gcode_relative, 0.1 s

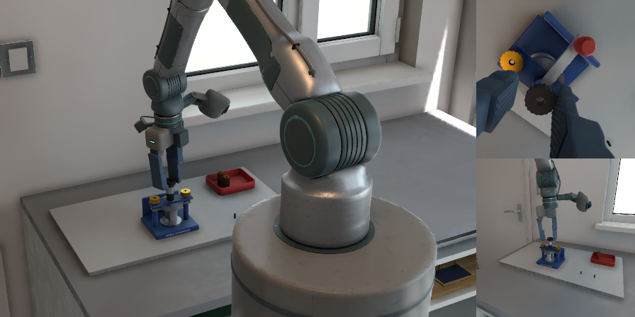R 616 28 141, 5 -8 -100, 44 -89 9, 36. Base. Camera -915 680 977, 80 -43 -43, -47 -88 1

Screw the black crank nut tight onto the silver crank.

G91 G1 X2.2 Y1.5 Z-0.3 A0.0 B0.1 C11.7 S35.9
